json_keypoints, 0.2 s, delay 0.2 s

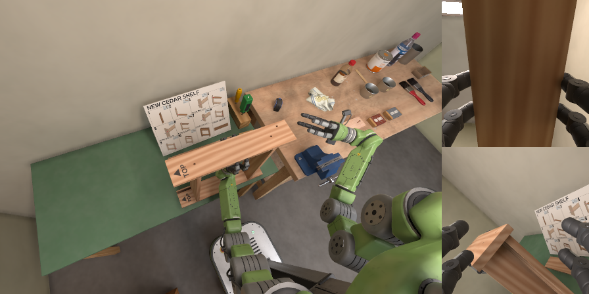R 461 -268 421, 65 76 7, 58 -43 -69, 95, tips 18 -55 147, 18 56 147, -18 56 146, -18 -56 147. L 474 44 412, 0 0 100, 100 -6 0, 82, tips 19 50 146, 18 -48 146, -18 -48 146, -18 50 146. Base. Camera 273 283 1035, 34 -29 -90, -45 -88 11
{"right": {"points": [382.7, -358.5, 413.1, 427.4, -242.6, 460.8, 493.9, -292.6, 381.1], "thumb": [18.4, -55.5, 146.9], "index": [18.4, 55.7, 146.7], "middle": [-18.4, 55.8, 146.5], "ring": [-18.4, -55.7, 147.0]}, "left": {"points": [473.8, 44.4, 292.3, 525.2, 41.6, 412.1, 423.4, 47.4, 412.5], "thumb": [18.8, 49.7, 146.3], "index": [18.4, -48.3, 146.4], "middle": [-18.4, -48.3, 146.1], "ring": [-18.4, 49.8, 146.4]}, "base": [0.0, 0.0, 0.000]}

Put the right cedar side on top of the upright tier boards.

{"right": {"points": [382.2, -358.4, 404.4, 426.8, -242.3, 452.2, 493.4, -292.6, 372.3], "middle": [-18.4, 55.4, 146.4], "ring": [-18.4, -55.4, 146.9]}, "left": {"points": [473.1, 44.7, 284.5, 517.1, 42.2, 404.3, 430.1, 47.2, 404.6], "thumb": [18.7, 15.8, 141.3], "index": [18.4, 1.0, 133.4], "middle": [-18.4, 2.0, 132.2], "ring": [-18.4, -1.1, 133.4]}}
